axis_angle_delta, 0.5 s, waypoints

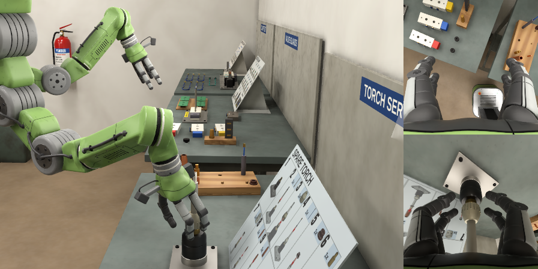R 449 -514 890, 31 10 -95, -30 95 0, 55, tips 18 -35 146, 18 35 147, -18 35 147, -18 -35 146. L 535 273 1096, 46 0 -89, 0 -100 0, 126, tips 18 74 147, 18 -74 147, -18 -74 147, -18 74 147. Base. Camera 177 -1447 1363, 30 92 -26, 95 -31 1

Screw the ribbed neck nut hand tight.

right position: 1.1 -1.2 0.0; rotation: 0.00 0.00 1.00 49.6; thumb: 0.0 0.0 0.0; index: 0.0 0.0 0.0; middle: 0.0 0.0 0.0; ring: 0.0 0.0 0.0
left position: 0.0 0.0 0.0; index: 0.0 0.0 0.0; ring: 0.0 0.0 0.0
base: 0.0 0.0 0.0
